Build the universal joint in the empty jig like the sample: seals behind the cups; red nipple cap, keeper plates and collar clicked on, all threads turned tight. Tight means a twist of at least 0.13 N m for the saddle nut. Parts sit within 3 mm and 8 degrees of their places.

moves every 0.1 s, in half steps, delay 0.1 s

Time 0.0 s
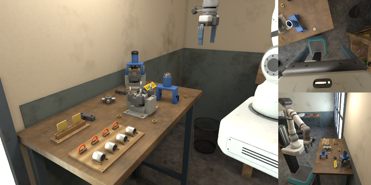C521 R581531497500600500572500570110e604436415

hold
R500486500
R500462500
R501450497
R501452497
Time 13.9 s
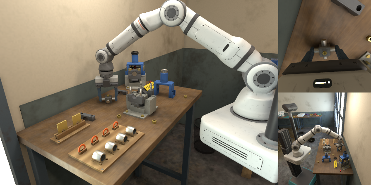C521 R456600480500600500600500508070e532495452

R500498500500500500490
R500498500500500500490
R500498500500500500490
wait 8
R501470502
R501442502
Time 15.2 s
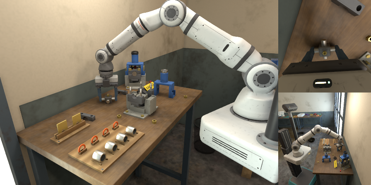C521 R456600480500600500600500508069e532495452

R502408499
R503386498
R509376492
R526384485500494500500
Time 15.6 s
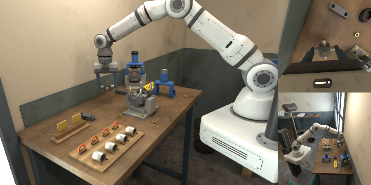C521 R456579480500600500600500508069e537488450

R555412466500468500500
R581442449500442500500
R598470437500432500500
R603490434499432498500
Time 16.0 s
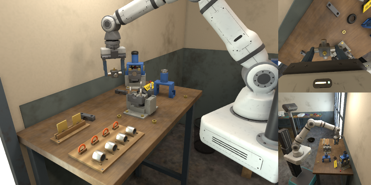C521 R472563470499600500591501542069e554469442

R605500433499432498500
R601504435499436498500
R586522446500446500500
R562542460500460500500
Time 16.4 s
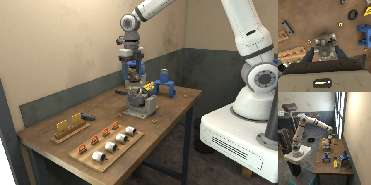C521 R491564457499600500566500575069e568460436

R532552479501478497500
R512548493
R502528499500498500500
R500508500
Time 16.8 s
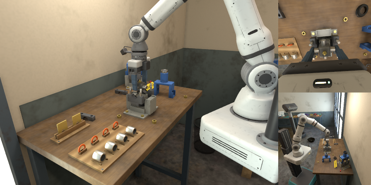C521 R498574453501600500554499584069e570459434

hold
hold
hold
hold
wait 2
